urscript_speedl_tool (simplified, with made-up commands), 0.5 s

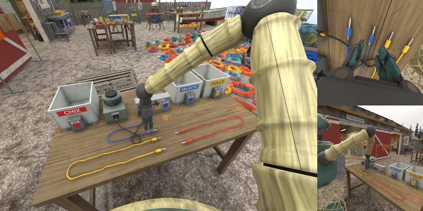R -67 580 520, 0 100 -1, 32 -1 -95, 39. Base. Head -11 40. Camera 1490, 0 64 77, 100 0 0

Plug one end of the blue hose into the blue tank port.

speedl(in_tool([-0.001, -0.003, 0.092, 0.00, 0.00, -0.01]), a=5)
rq_move(181)
set_base([0.000, 0.000, 0.000])
set_head([0.00, 0.00])
